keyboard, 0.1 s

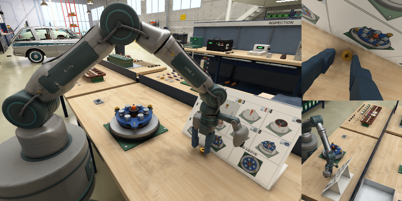R 226 464 507, 3 100 -4, 69 -5 -72, 39. Base. Camera 494, 0 42 91, 100 1 0

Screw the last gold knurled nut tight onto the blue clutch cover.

> f5
